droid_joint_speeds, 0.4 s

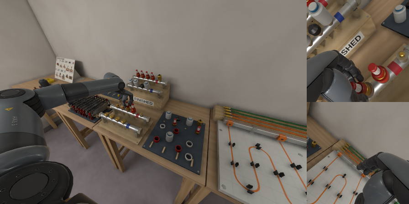R joints 75 138 -42 134 121 -68 27, 401 -364 403, -1 0 -100, 100 0 -1, 96, tips 17 -13 122, 29 106 123, 6 107 125, -18 107 121. L joints 62 88 -68 94 94 -56 8, 607 427 132, -20 4 -98, -95 22 21, 25, tips 17 -24 124, 25 -66 125, 6 -65 124, -14 -43 57. Torso joints 667. Base. Head 22 36. Camera 131 33 578, 75 30 -58, 37 -93 0

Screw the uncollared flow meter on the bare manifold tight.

[0.00, 0.00, 0.00, 0.00, 0.00, 0.00, 0.00, 0.00, 0.000, 0.000, 0.000, 0.000, 0.000, 0.000, 0.000, 0.000, 0.000, 0.000, 0.000, 0.000, 0.14, -0.04, -0.24, 0.24, -0.86, -0.50, 2.54, 0.71, 0.000, -0.004, 0.000, 0.000, -0.004, 0.000, 0.000, -0.006, 0.002, 0.000, 0.003, 0.015, 0.000, 0.000, 0.000, 0.000, 0.00, 0.00]
